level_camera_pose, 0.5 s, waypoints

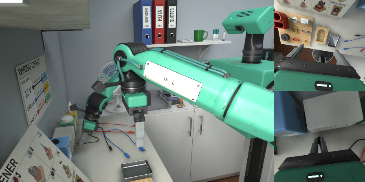R -271 477 772, -42 90 -12, -23 2 97, 10. L -14 266 480, 0 100 0, -23 0 97, 110. Base. Camera 523, -1 29 96, 100 3 0
R432619443458590488477502597010 L496566370500600500477500597110 B500500500

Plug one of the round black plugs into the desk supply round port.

R429619443458590489478502598000
